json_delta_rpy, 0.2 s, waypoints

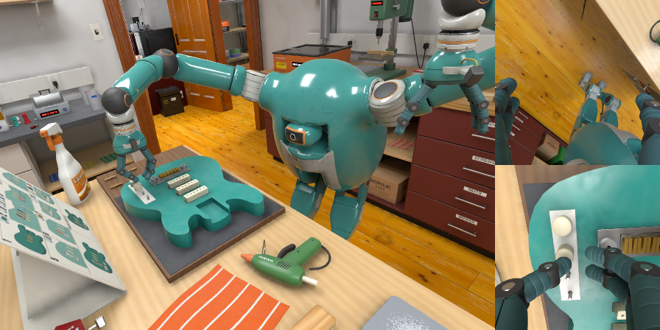R 560 -330 966, 0 -1 -100, -97 24 0, 14, tips 0 -15 143, 12 16 145, -12 16 145. L 286 379 1134, 0 1 -100, 50 -87 0, 126, tips 0 75 145, 12 -74 147, -12 -74 147. Base. Camera 959 438 1397, -67 -57 -48, -60 79 -11

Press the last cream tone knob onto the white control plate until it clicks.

{"right": {"position": {"x": -2.2, "y": 0.6, "z": -5.0}, "rotation": {"roll": 0.0, "pitch": 0.2, "yaw": 0.0}, "grip": 0.12, "thumb": {"thumb_x": 0.0, "thumb_y": -2.0, "thumb_z": 2.0}, "index": {"index_x": 0.0, "index_y": 1.0, "index_z": 1.0}, "middle": {"middle_x": 0.0, "middle_y": 2.0, "middle_z": 1.0}}, "left": {"position": {"x": 0.4, "y": 0.3, "z": -0.2}}, "base": {"forward": 0.0, "left": 0.1, "turn_left": 0.0}}
